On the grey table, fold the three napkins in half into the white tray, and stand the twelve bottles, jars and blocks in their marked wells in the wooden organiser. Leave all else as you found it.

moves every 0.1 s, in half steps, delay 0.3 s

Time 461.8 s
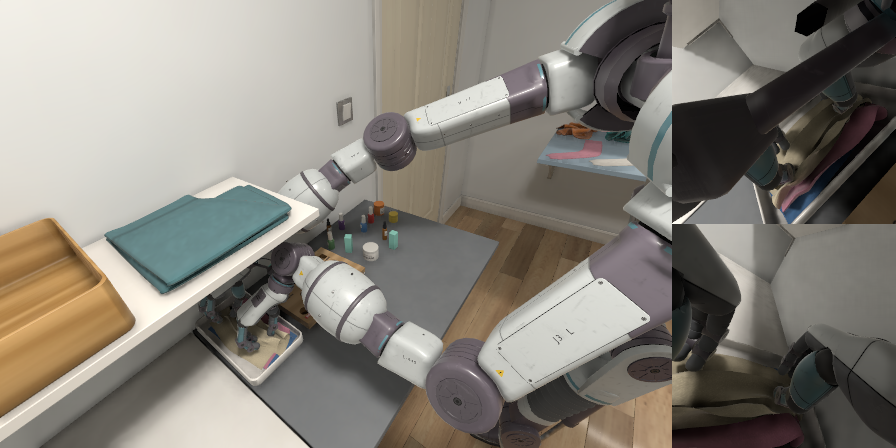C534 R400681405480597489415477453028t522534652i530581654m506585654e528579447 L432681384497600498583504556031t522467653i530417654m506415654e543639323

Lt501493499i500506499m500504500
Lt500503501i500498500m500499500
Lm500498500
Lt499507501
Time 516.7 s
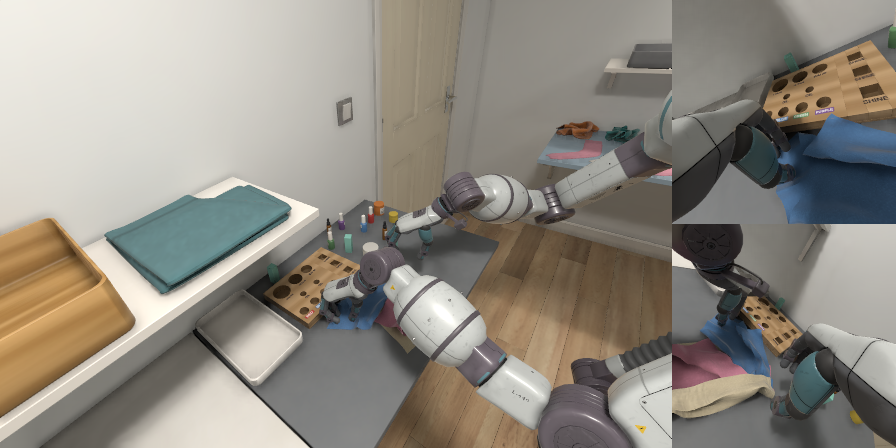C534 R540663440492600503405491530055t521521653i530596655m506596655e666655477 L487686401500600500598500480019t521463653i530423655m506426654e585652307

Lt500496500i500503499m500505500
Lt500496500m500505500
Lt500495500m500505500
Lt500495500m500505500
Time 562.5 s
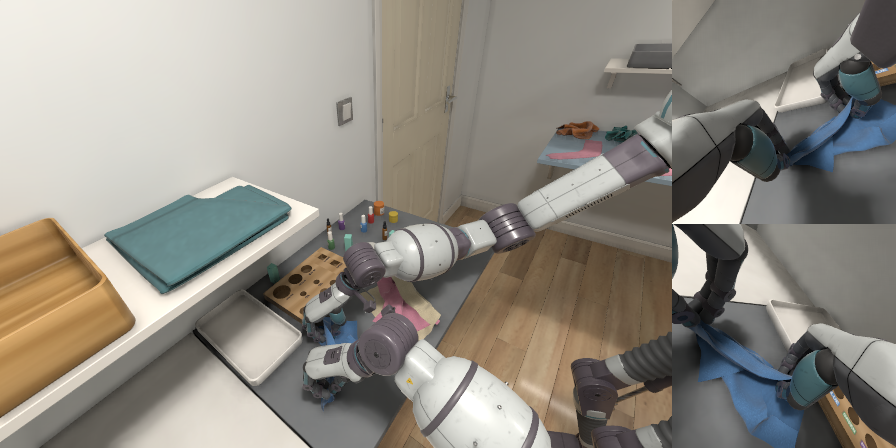C534 R476686387501600500400501495011t522544652i529574653m506577653e607643432 L479678345494600501598506484000t519447650i525430654m506434653e592648263

Rt500491500i500515501m500508500
Rt500499500i500512501
Rm500498500
R498506501m500496500
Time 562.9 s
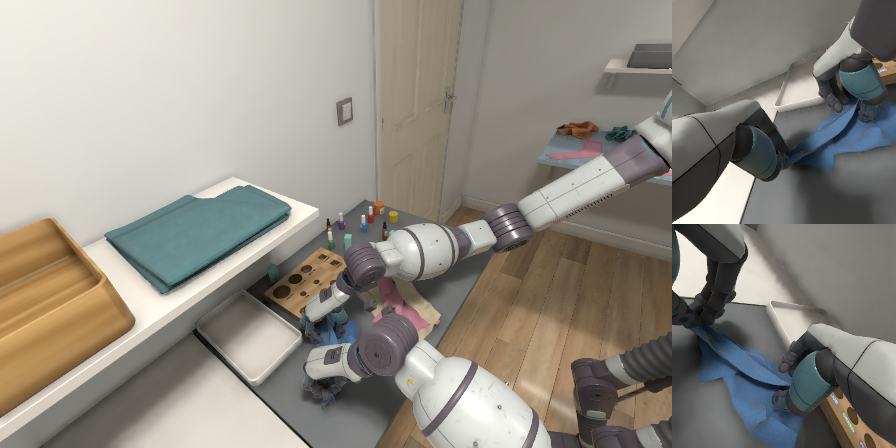C534 R476686387501600500400501495042t521527653i530587655m506590655e607643432 L479678345494600501598506484000t519447650i525430654m506434653e592648263

R498502501500500500500t500502500i500505501m500496500
hold
Ri500502500
R500502500i500501500
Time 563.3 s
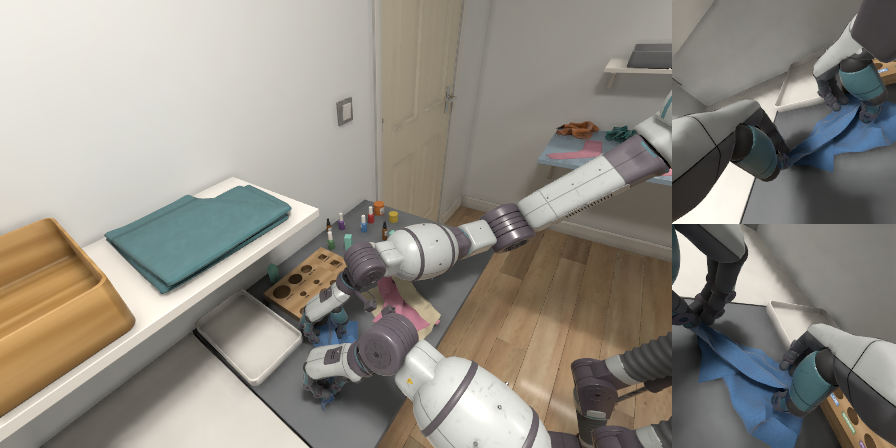C534 R476686387501600500400501495041t521528653i530592655m506588655e607643432 L479678345494600501598506484000t519447650i525430654m506434653e592648263

R500500500i500499500
hold
Ri500497500
Ri500496500
Rt500498500i500498500m500502500
Rt500496500i500501500m500503500
Rt500497500
hold
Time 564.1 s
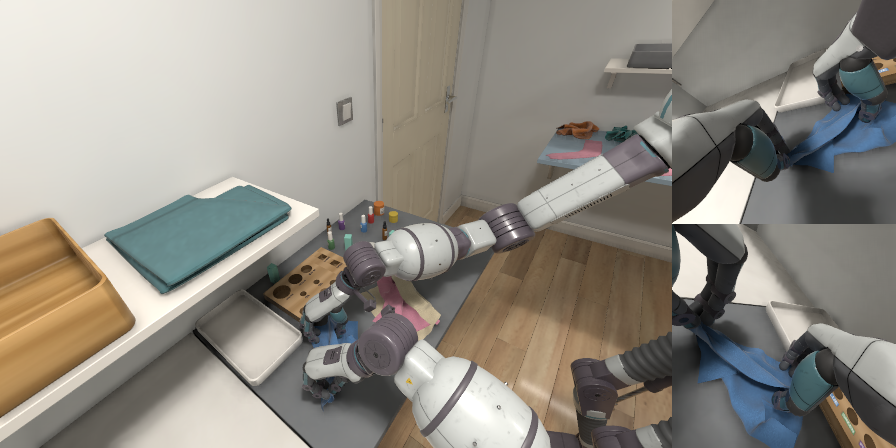C534 R476686387501600500400501495039t521529653i530589655m506587655e607643432 L479678345494600501598506484000t519447650i525430654m506434653e592648263

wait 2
Rt500504500i500495500m500496500
R500502500t501506499i500495499m500498499
R500504500t502520496i500486497m500493498
R500506500t503532490i499479494m500489497
R500506500t503530490i499480494m501489497
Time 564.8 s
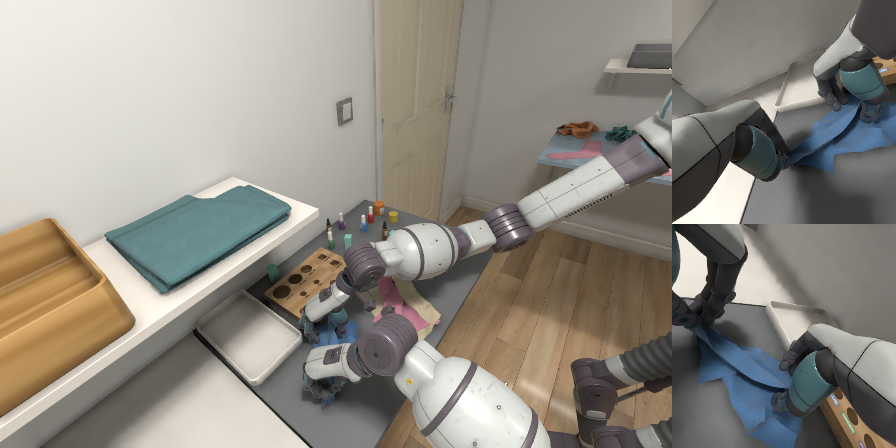C534 R476686387501600500400501495037t521529653i530587655m506588654e607643432 L479678345494600501598506484000t519447650i525430654m506434653e592648263

R500506500t501515495i500489497
Rt500503500i500496499m500498500
R500504500t499498502i500498501m500501502
R500506500t499494503i500500501
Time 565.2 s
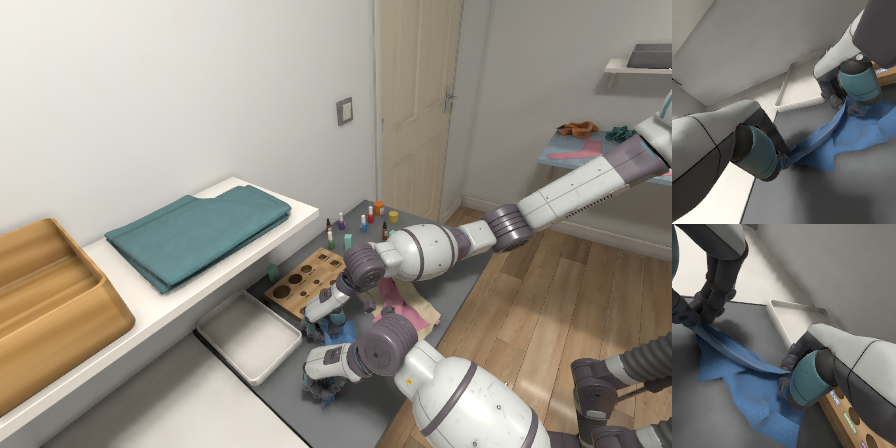C534 R476687387501600500400501495001t523553647i529572651m506576651e607643432 L479678345494600501598506484000t519447650i525430654m506434653e592648263

Rt499493503i500501501
Rt500494502i500502501m500501501
Rt500493502i500505502m499502502
Rt500490502i501508502m499503502
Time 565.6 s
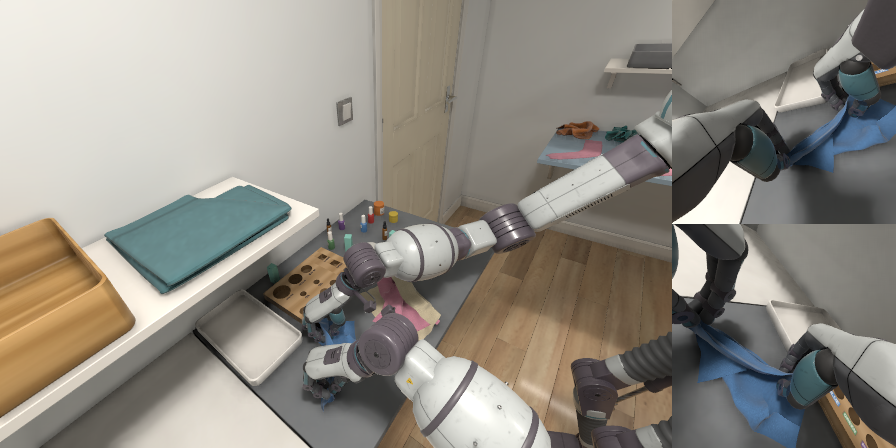C534 R475687387500600500400500495005t522548650i529571652m506576652e607643432 L479678345494600501598506484000t519447650i525430654m506434653e592648263

R500506500t499490502i501509502m500504501
Rt499491502i501509502m500504501
R500506500t499492502i500508502m500504502
Rt500499501i500502501m500498501
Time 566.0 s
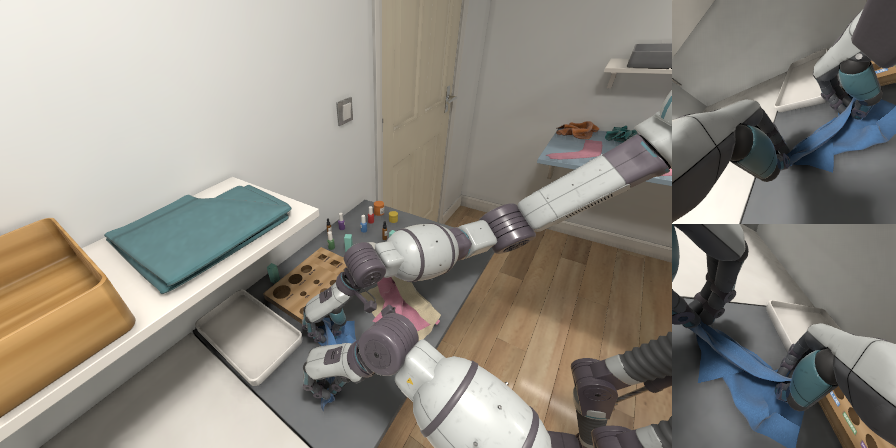C534 R476686387500600500400500495015t522541652i530575653m506577653e607643432 L479678345494600501598506484000t519447650i525430654m506434653e592648263

R501506502t501510498i500496499m500498499
Rt503526492i500486496m500493497
R500506500t504535486i499479492m500489495
R500502500t503523490i499485494m500492497
Rt502515494i499489496m500497499
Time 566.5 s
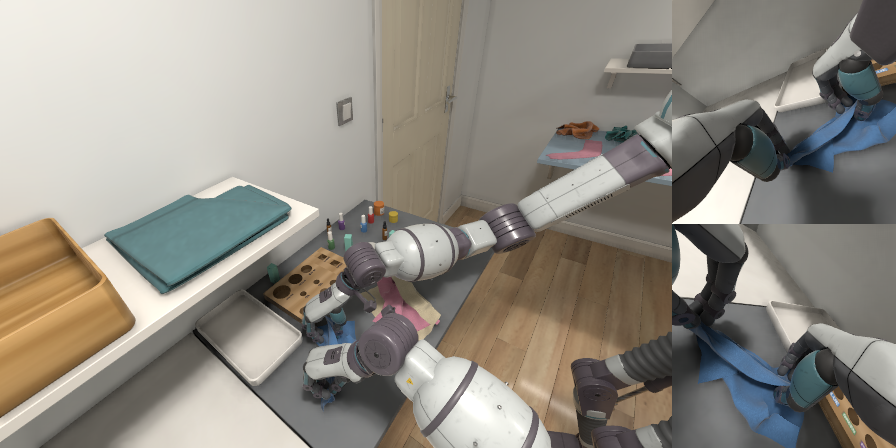C534 R476686387501600500400501495013t522543652i530575653m506578654e607643432 L479678345494600501598506484000t519447650i525430654m506434653e592648263

Rt502510496i500491497m500500501
Rt501505499i500494499m500501502
Rt500501501i500497500m500502502
Rt500498501i500498500
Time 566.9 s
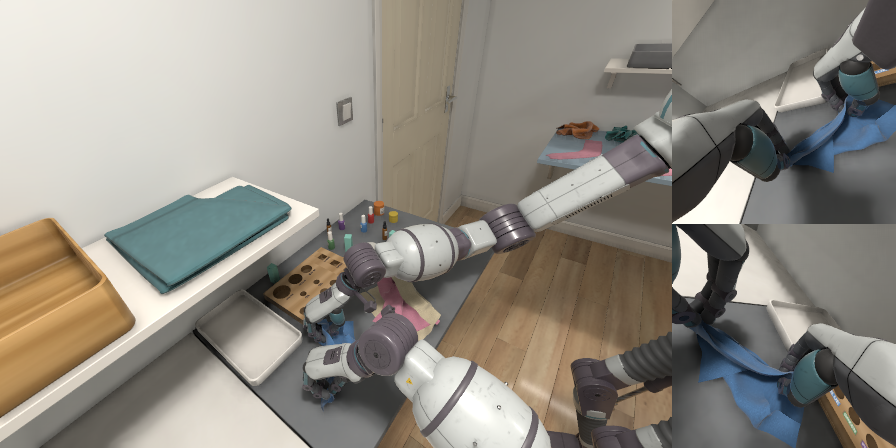C534 R476686387501600500400501495000t522553649i529571652m506570651e607643432 L479678345494600501598506484000t519447650i525430654m506434653e592648263

Rt500498501i500499500m500501501
Rt500497501i500500501m500501501
Rt500497501i500501501m500501501
Rt500497501i500502501
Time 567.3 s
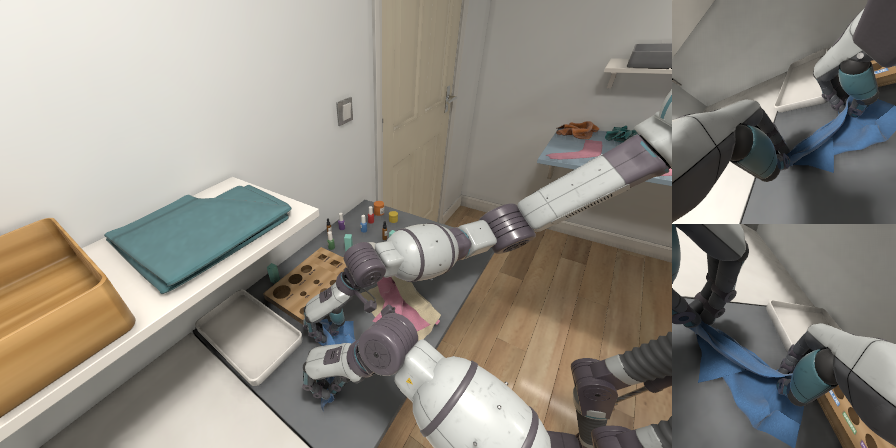C534 R476686387501600500400501495000t522551651i529571653m506572653e607643432 L479678345494600501598506484000t519447650i525430654m506434653e592648263

Rt500497501
hold
R500500500t500498501
hold
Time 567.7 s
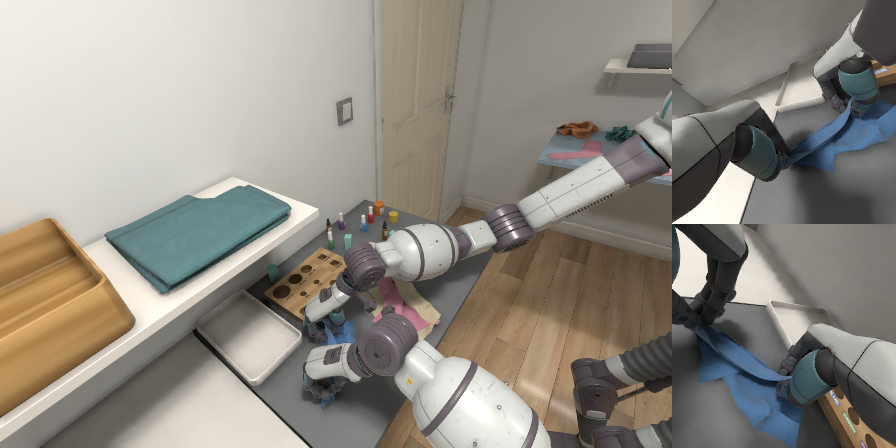C534 R476686387501600500400501495005t521547652i529571654m506573654e607643432 L479678345494600501598506484000t519447650i525430654m506434653e592648263

Rt501506498i500498499m500499499
Rt502518494i500489496m500494498
Rt504530487i500481492m501490496
Rt504530485i499480491m501490496
Ri499479491
Rt505529486
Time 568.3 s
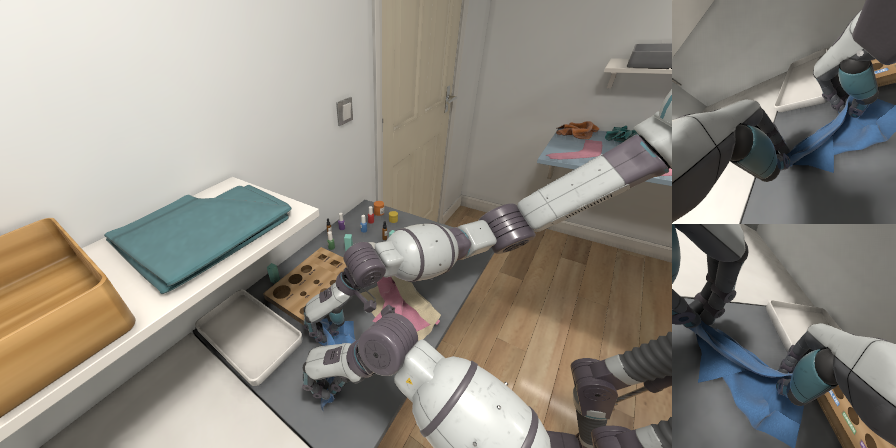C534 R476686387501600500400501495000t522552651i530570653m506568652e607643432 L479678345494600501598506484000t519447650i525430654m506434653e592648263

Ri500478491
Rm500493497
Ri498477490
Rt506529486m500493497
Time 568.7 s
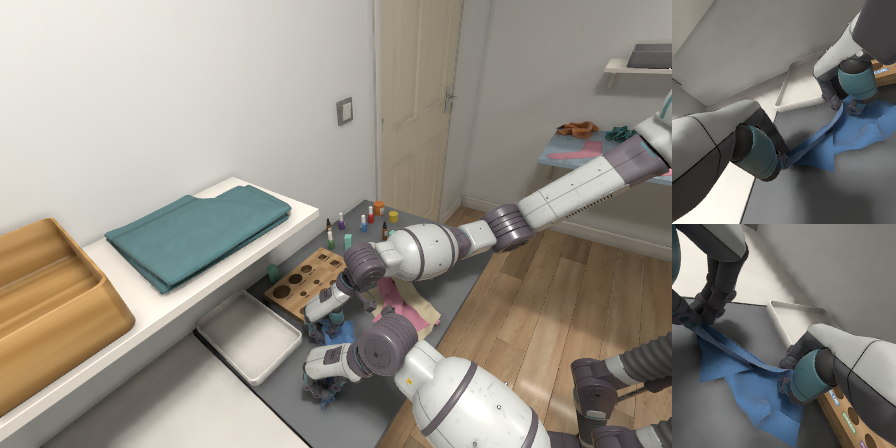C534 R476686387501600500400501495000t521554650i531570654m506567652e607643432 L479678345494600501598506484000t519447650i525430654m506434653e592648263

hold
Rt507529486m501492497
R498498501 L500498500
R500486500500500504500 L501494502499498503500
R502472499500500512500t507530486 L503486501501498506500
R505460497501500516500 L507480503503496508500
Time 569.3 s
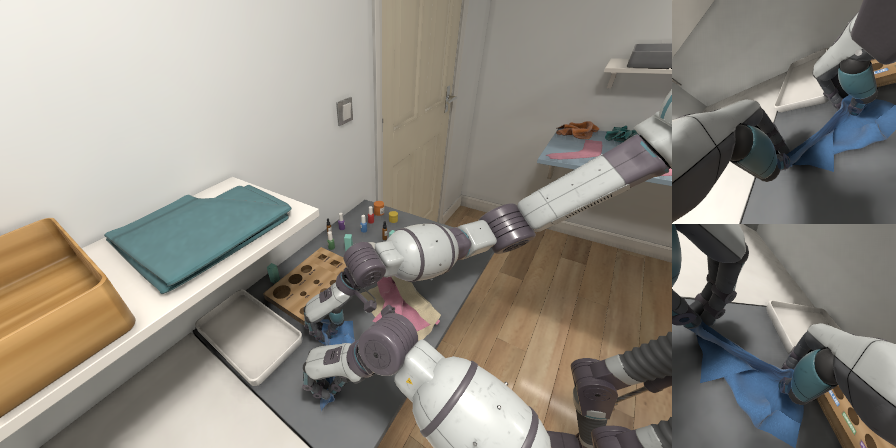C534 R476686387501600500400501495000t519554650i526570654m505567652e607643432 L479678345494600501598506484000t519447650i525430654m506434653e592648263

R505452497500500519500i503476490 L507474503502494511500
R502446496498498523500 L510470505501492516500
R499448498497496525500t507530485m501491496 L513466506501490521500
R496448498497494525500t507531485 L518462506500488523500
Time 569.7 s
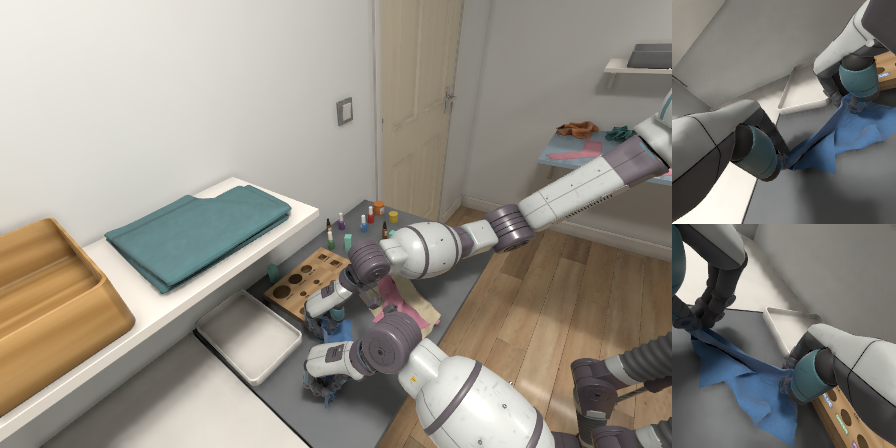C534 R476679386492600500400492495000t519554651i526570654m506567652e611645435 L479674345489599502598511486000t519447650i525430654m506434653e594649263

R494448499498492527500i502476489 L519462505500486526500
R490450499498492527500 L520460502501484528500
R488454500496492528500e517506520 L523460502501484528500
R487454498496494528500e516506518 L521456503499486529500
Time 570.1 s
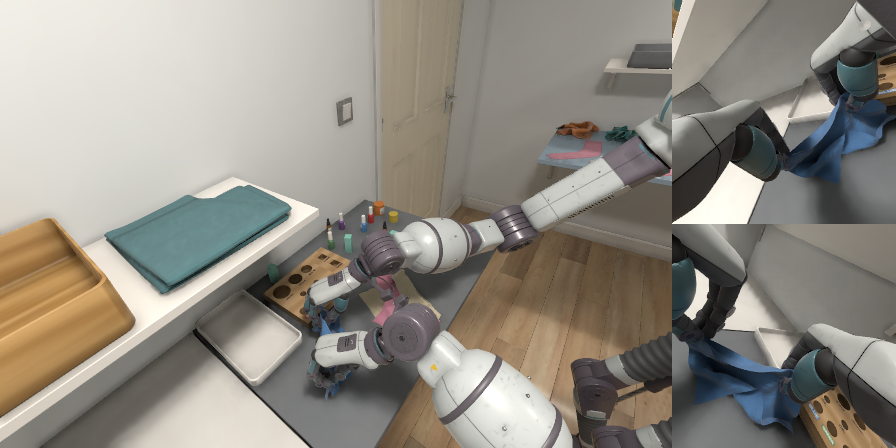C534 R475669386477597498403476493000t519553651i527570654m506567653e614648438 L481668346476597501597524493000t520447650i525430654m506434653e597651262

R487456498495492526500e514506515 L520458506498486527500e522518512
R488456496496488524500e511502517 L519460507497482525500e515520524
R486454497495486522500e503494524 L517460508495478522500e509520537
R486456497494484520500e501488528 L516462511494476520500t506470486e505520546
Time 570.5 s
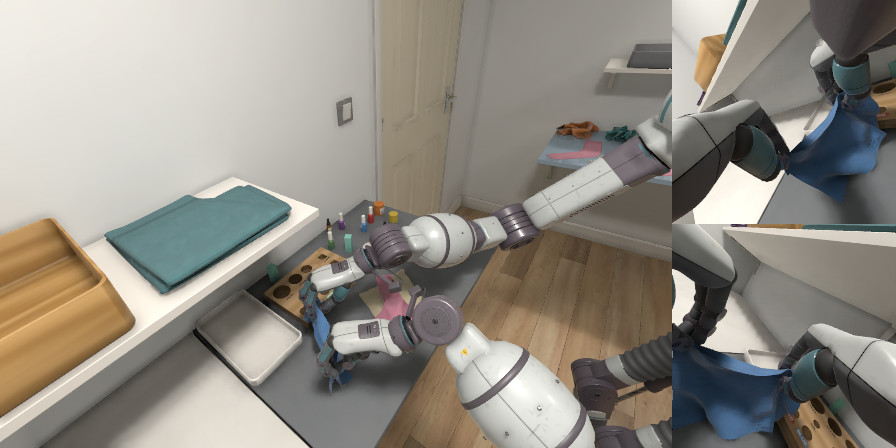C534 R471657385456589494411455488000t521554651i532569654m506567653e619650442 L485657347455589498589545504000t520447650i525429654m506435653e605657265

R486458497492484521500e498484532 L515458512494476520500e500516549
R486458492492484521500e494480532 L514460515493476519500
R485462491493482519500e489476532 L513460513491476520500
R484460489493482519500e485472533 L514460515492476521500m501509496
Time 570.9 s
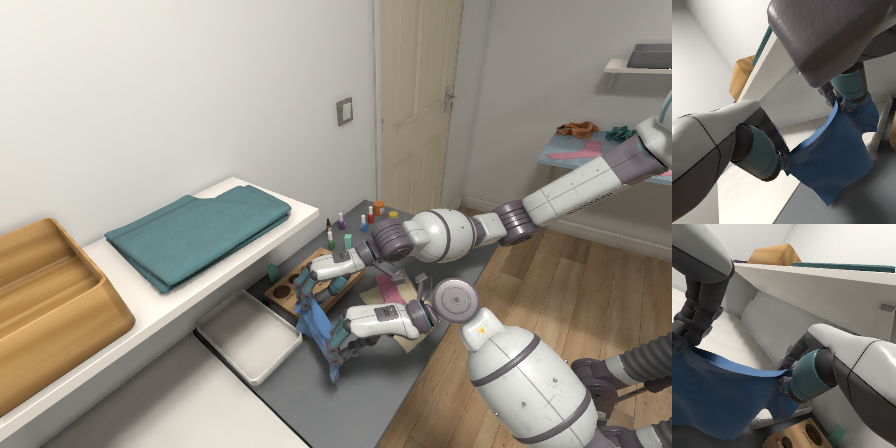C534 R468647384443581486421441481000t521554651i532568654m506567653e619647448 L489648348442581487579559516000t520447651i525429654m506435652e607661273

R484462489493484519500e483468534 L514460515494476520500i504526489
R485466491493484519500e483464534 L512462516494478518500
R486468490493486516500e481464530 L509466515493482516500
R489478493496490512500 L507476512493486511500t506470485
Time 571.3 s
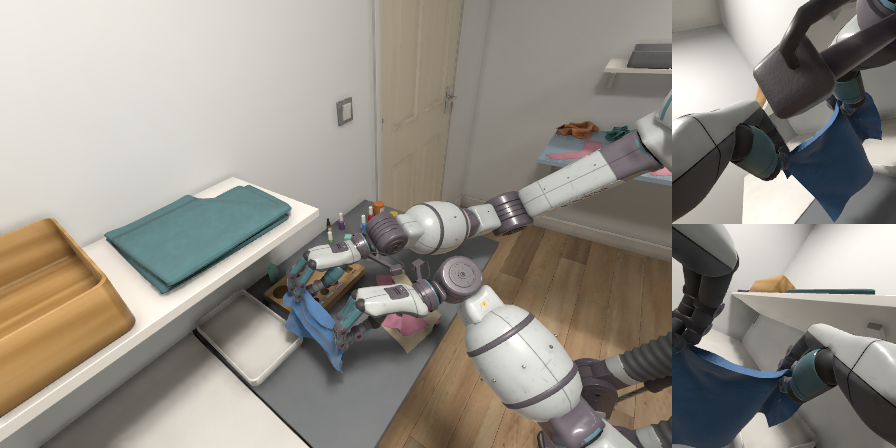C534 R465638381435571475433430475000t520554651i532568654m506567653e616642454 L491639350435571473566571525000t520447651i525429654m507435653e605663283

R491486494496492509500 L504484507495488508500m500509495
Lt505470485
hold
L502502499500500500500i504527488
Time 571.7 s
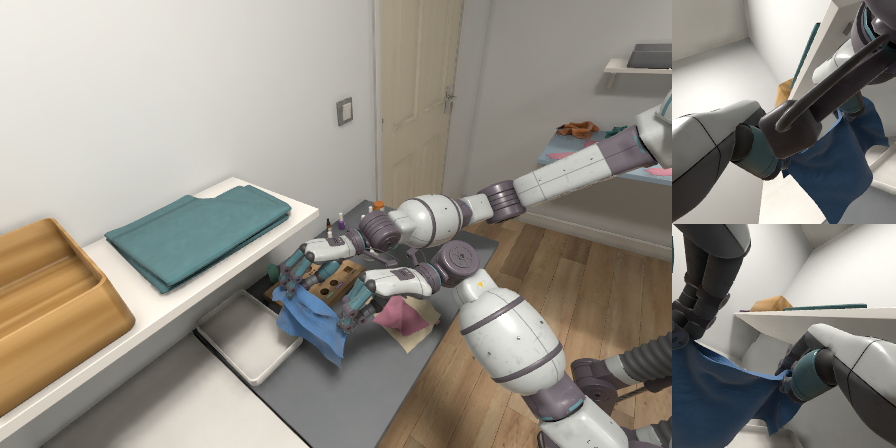C534 R462632379430563466443422473000t520554651i532568654m506567653e613636459 L493632352432563463555578530000t521447651i525429655m507435653e603663290

L502500499
hold
Lm500507497
R500500500 Lt503470485
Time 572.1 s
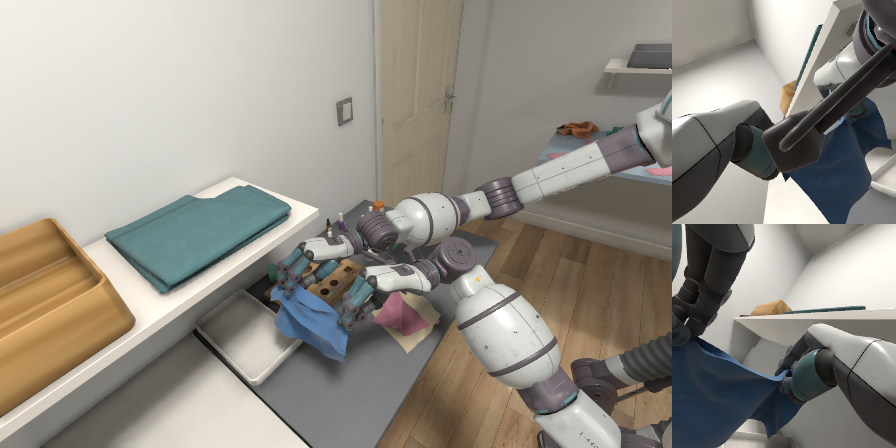C534 R461631379430562465445421472000t520554651i532568654m506567653e612635460 L494631353432562461554579531000t523447651i527429655m506437652e603664291

hold
hold
Li500527488
hold
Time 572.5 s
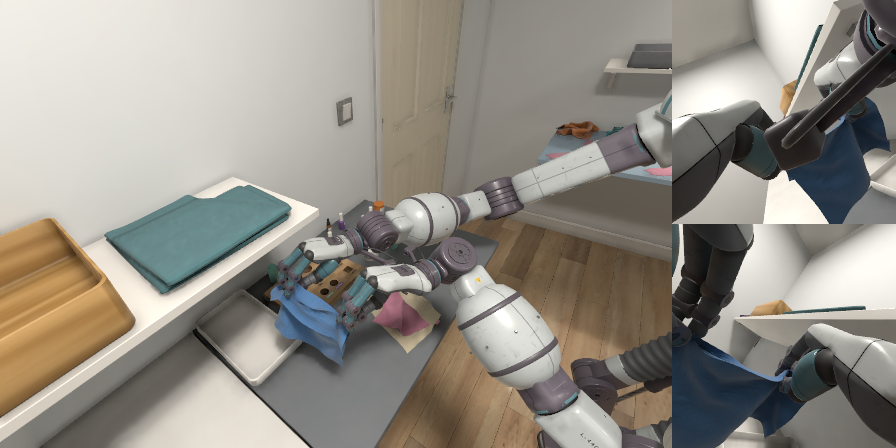C534 R461631379430562465445421472000t520554651i532568654m506567653e612635460 L494631353431562461554579530000t523446651i529429655m506438652e603664291

hold
Lt504469485
hold
hold
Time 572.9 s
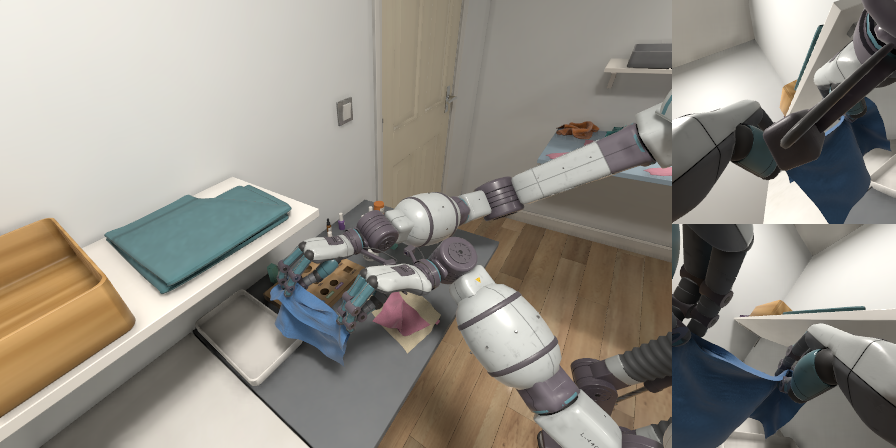C534 R461631379430562465445421472000t520554651i532568654m506567653e612635460 L494631353432562461554579530000t522446651i527429655m505438652e603664291

Li502528487m501508496
hold
hold
R512504504502500499500 L509502504i500529487
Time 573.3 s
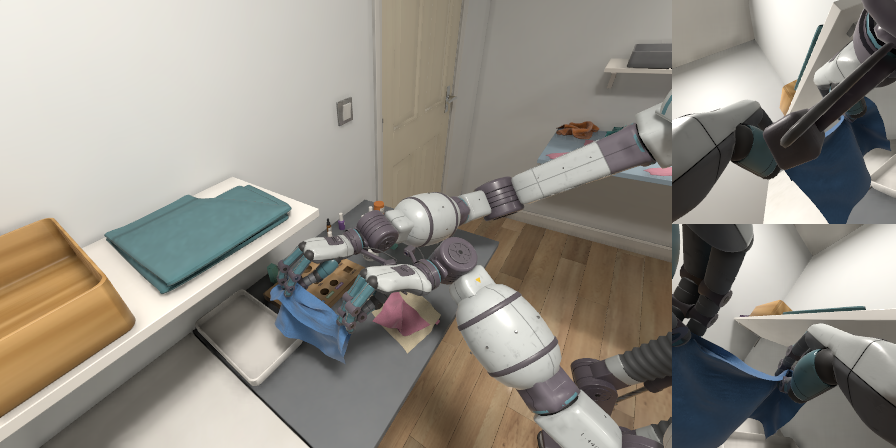C534 R461631379430562465445421472000t520554651i532568654m506567653e612635460 L494631353432562461554579530000t523446651i527429655m505438652e603664291

R524510509502502496500 L520500509502502496500
R537518515501504494500 L530502514504504495500t502469484
R542522514501504494500 L537502515503506493500t502469484
R544528515503504493500 L540508515503506493500
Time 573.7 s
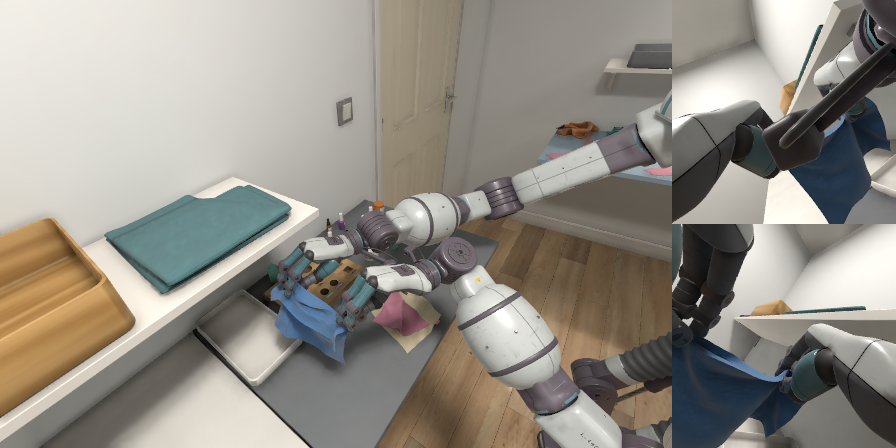C534 R463632379430563466444422472000t520554651i532568654m506567653e614637461 L495632353432562461554578531000t524446651i530429655m506441651e603664291

R542532514503504493500 L537514515503506493500e518508498
R537538515505504492500 L533520515503506493500e517508497
R532540513505504492500 L529518513505504492500e518508498
R527540509505504490500 L525522510505504490500
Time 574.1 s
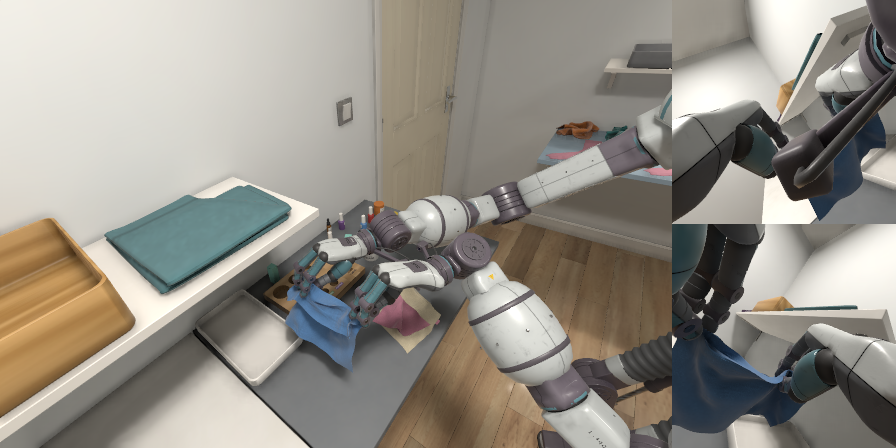C534 R472637383432566469440425473000t520554651i532568654m506567653e623643462 L502633356433566466559575530000t524445651i531429656m506441651e608666292

R523544507505504485500 L520526509505504485500
R519550507507504481500 L517536508507504481500
R515554505510504478500 L513542506510504478500
R512556504510504475500 L511552503510504475500
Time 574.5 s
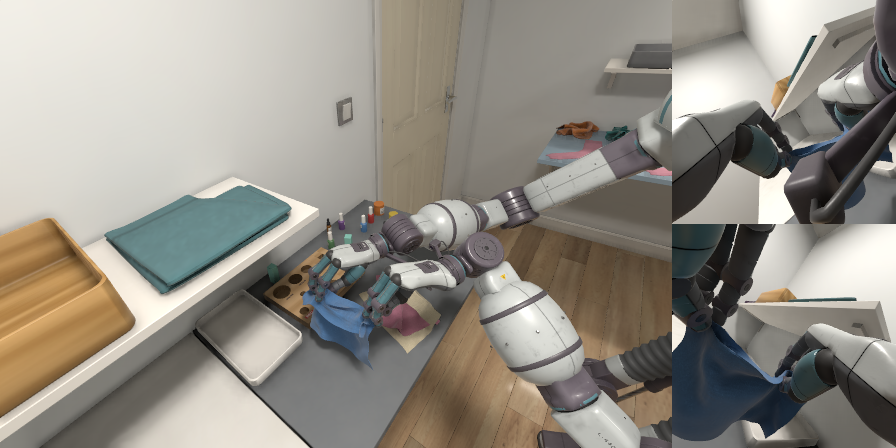C534 R478646386436572473434430472000t520554651i532568654m506567653e629647462 L509638359436571471565570530000t524446651i531429656m506441651e612668292

R508552502509504476500 L507554503511504477500e517508504
R502548499510502478500 L502550499510502478500
R494542494508500479500 L495546491509502480500
R488534488506500480500 L485542483507502481500
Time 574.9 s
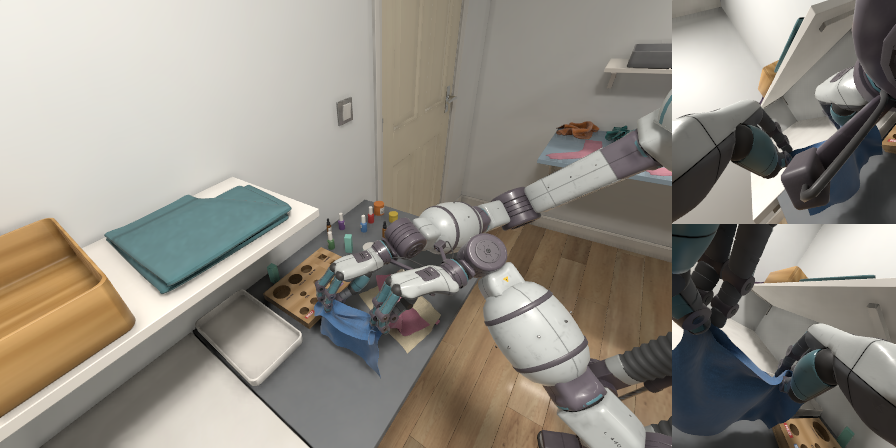C534 R482658387447583480423444470000t520554651i532568654m506567653e628647462 L512648361448582477576557533000t524446651i531429656m506441651e616670294

R484534482507500481500 L480542475506504482500
R480530475508500483500 L472538466507504484500e497496476
R478530471507500481500 L468538459507502484500e495494473
R476526468507500481500 L467536457507502484500e494492475
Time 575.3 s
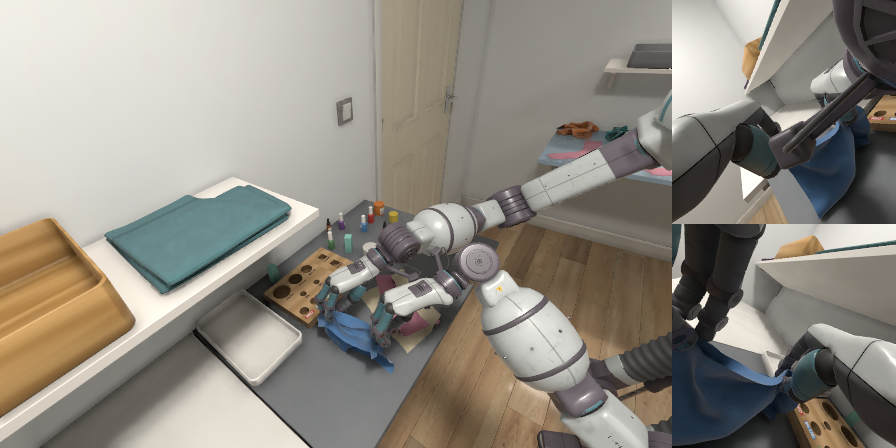C534 R481667385460590484415457468000t520554651i532568654m506567653e621643460 L510658359460590483583543534000t524445651i531429656m506441651e618671293

R474524469507502484500 L467536457507502484500e494494478
R474520469507502484500 L467536457508502483500e492494479
R476520468506502482500 L465532458508502483500
R472510466507502484500 L463528455507500484500
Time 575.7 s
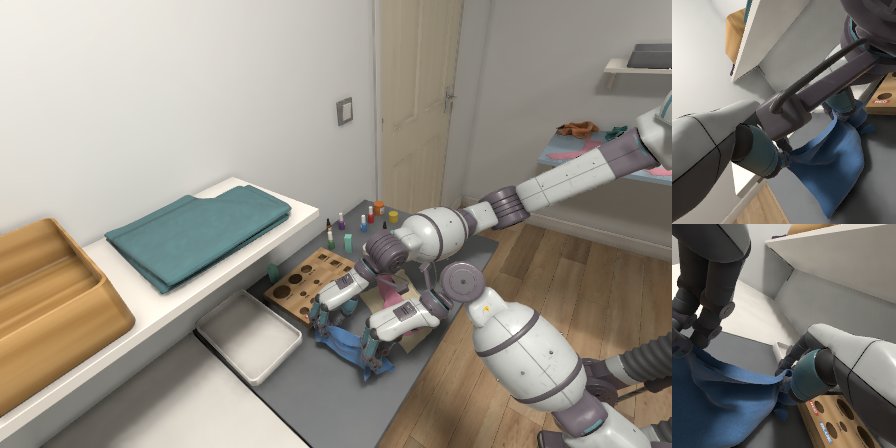C534 R477673380472595489411470466000t521555651i532568654m506567653e612639452 L504666350471595488589531534000t524445651i531429656m506441651e616669288

R472512463507502484500 L462532453506500482500
R473512465507504484500 L464532457507500481500
R476514473507504484500 L471532464508500483500
R485520483507502484500 L482534478505500485500
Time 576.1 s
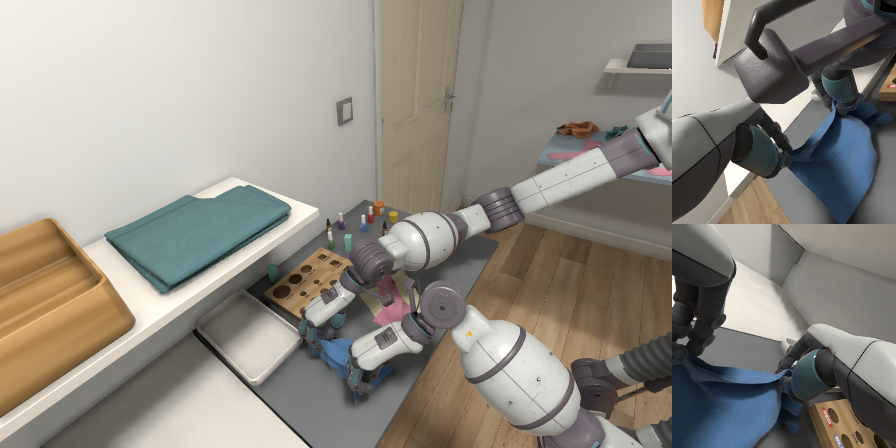C534 R472677373484599494407483466000t521555651i532569654m506567653e602634441 L497674342483598493592518535000t524445651i531429656m506441651e613668285

R493524493506502487500 L491534489503500486500
R496526498504502491500 L496530498504500491500
R497524499503500493500 L498526501503500493500e499498498
R500514500 L500516500502500496500
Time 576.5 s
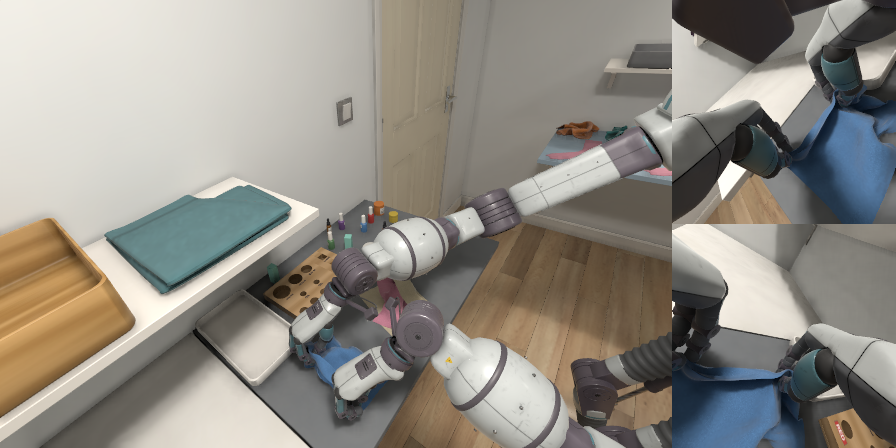C534 R468681368496600498406496467000t521555651i532569654m506567653e595629432 L492681335495600498593505535000t524445651i531429656m506441651e610666285

hold
hold
hold
hold
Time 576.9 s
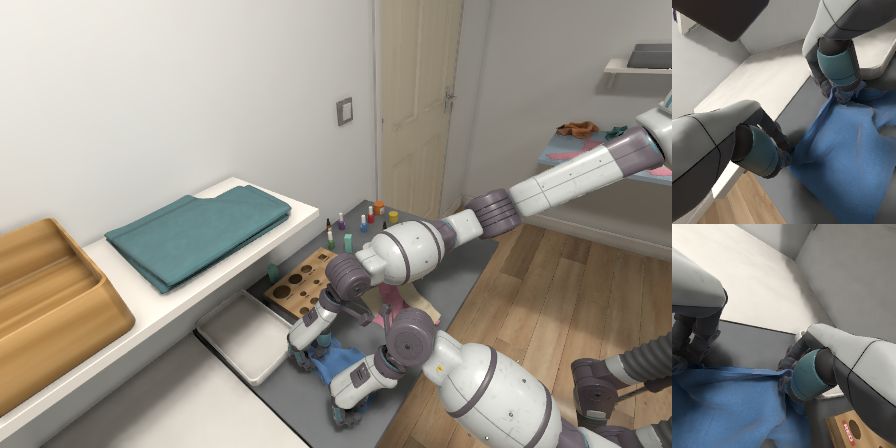C534 R468684368500600500405500468000t521555651i532569654m506567653e594628429 L492685335500600500594500535000t524445651i531429656m506441651e610666285

hold
R497498499t505528486i497478490 L499496498t502471486i498527488m501504498
R496492498t503516493i497485494m500495498 L497492499t500482492i498519492m501499500
R497486499t501496500i495499498m500503500 L497488499t499501500i500506498m500490503
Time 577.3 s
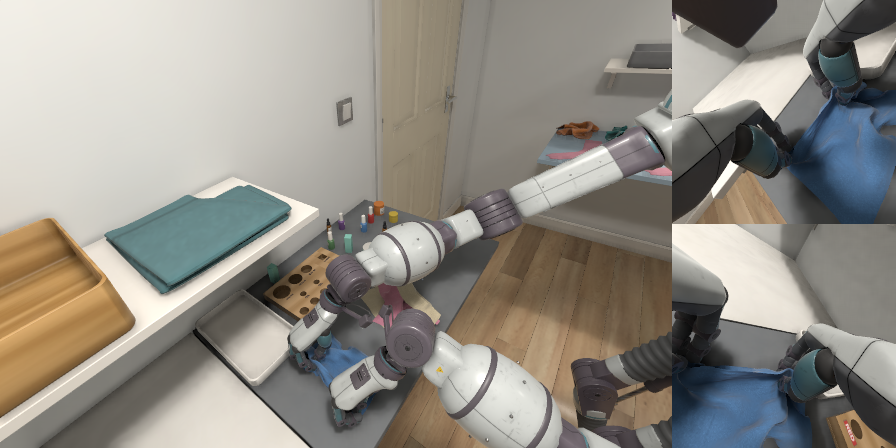C534 R468685367500600500405500468000t521555651i532569654m506567653e594628429 L492685335500600500593500535000t524445651i531429656m506441651e610666285

R500482500498502501500t500491502i493504501m500503501 L499484498498498501500t498507502i501503499m500490504
R500478500t503486503i497507501m501506501 L500482500t498512502i500500499m499487504
R500476500499500503500t503488502i497506501m500504501 L501480502498498501500t499509502i500501499m500495502
R500476500t501492501i499506500m500505500 L500480500t500507501i500496500m500496500
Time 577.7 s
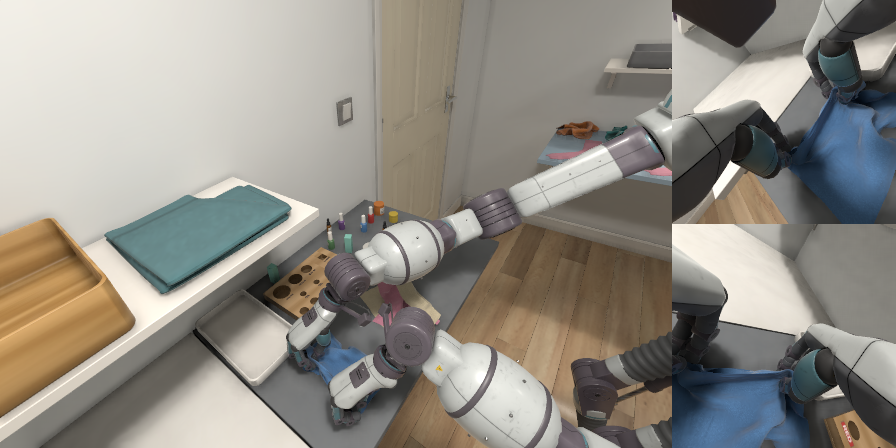C534 R468682367500600500405500468000t519551651i531569653m506570653e594627430 L492683335499600500593501536000t522448652i530429655m506434653e609666285

R501480502499498503500t500499500i500501500m500501500 L500480500499498503500t500501500i500498500m500499500
R501480502t499498500i501503500m500504500 L502480503t500503499i500495500m500496499
R502480503499498503500m500502500e499494517 L504482507498500504500t500500499i500499500m500499500
R501478502498498504500t500495500i500505500m500505500 L504482507498500504500t500504500i500496500m500496500
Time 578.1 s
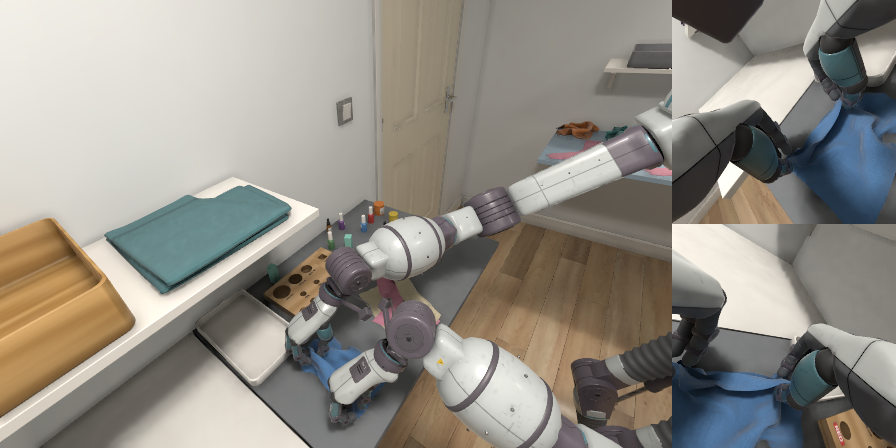C534 R468677367498600499405498468015t522540653i530575654m506575654e594627431 L492679335498600499593502537010t521458654i530428654m506427655e608665285

R500482507t500498500i500502500m500501500 L505482509t500502500i500498500m500498500
R501482509499498503500t500496500i500504500m500504500 L507482512499498503500t500505500i500495500m500495500
R501480509499498503500t500498500i500502500m500502500 L507482515t500502500i500498500m500498500
R502482511498498504500t500495500i500505500m500505500 L511484517498500504500t500504500i500496500m500496500
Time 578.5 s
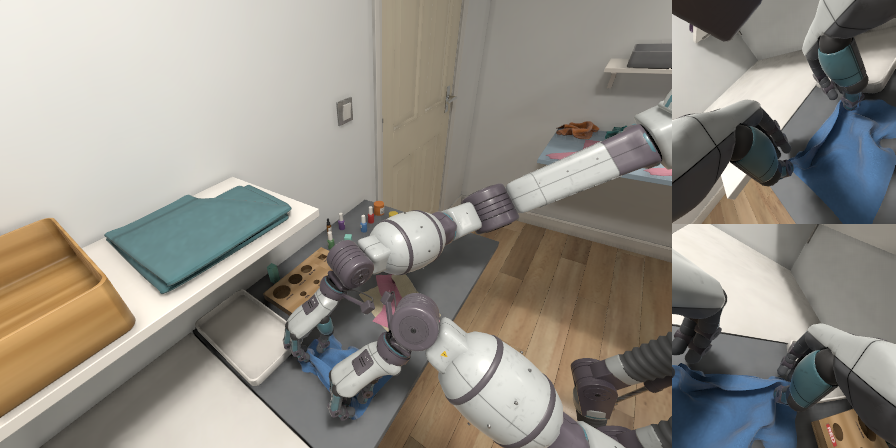C534 R468673368496600498406495467022t521537653i530579654m506579654e594626435 L493675336496600498593504537016t521460653i530424654m506424654e608665286

R502484511t500498500i500501500m500502500 L511482517498500504500t500502500i500498500m500498500
R503486512499498503500t500496500i500504500m500504500 L512484516t500505500i500495500m500495500
R502488511t500498500i500502500m500502500 L509484515499500503500t501502500i500498500m500498500
R501492509t500495500i500505500m500505500 L507490515t501505500i500496500m500496500
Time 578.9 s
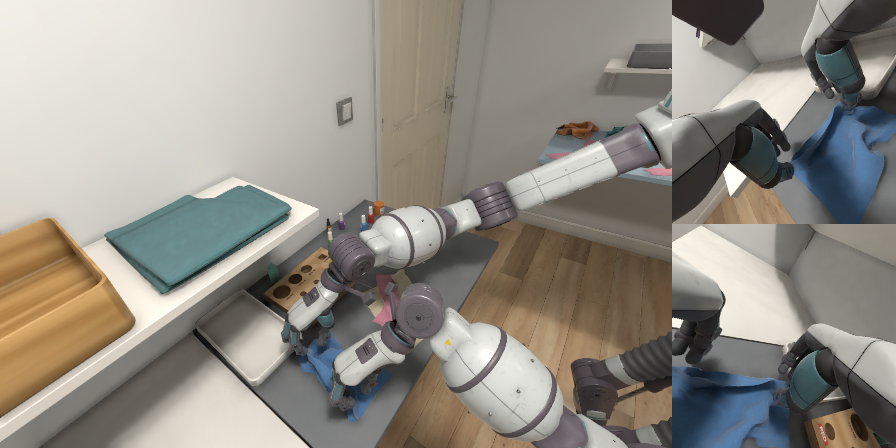C534 R468669370493600497406493466030t521533653i530583654m506583654e595626438 L495671340493600497592507538024t521464653i530420654m506420654e608666288

R500494504498500501500t500493500i500507500m500507500 L506494510t500507500i500494500m500494500
R499496503t500492500i500507500m500507500 L503496505t500510500i500490500m500491500
Ri500505500 Li500492500m500492500
hold
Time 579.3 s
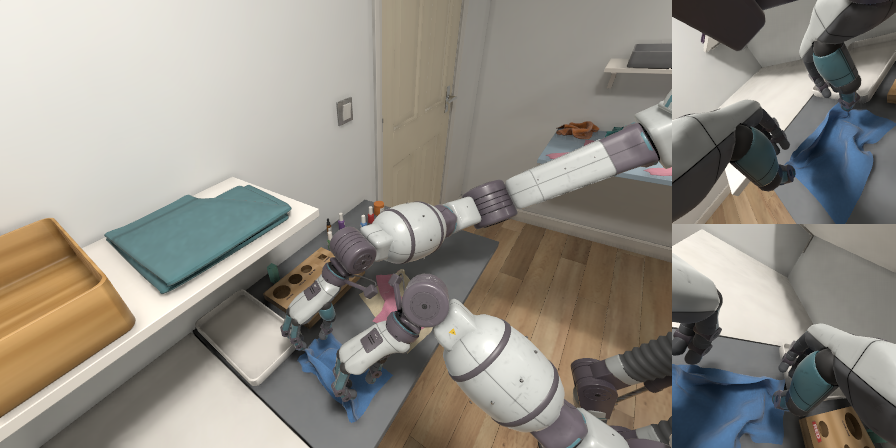C534 R468667372492600497407492465040t521528653i530588654m506589654e596626440 L496668342492600497592509538034t521469653i530415654m506415654e608666290

hold
hold
hold
hold
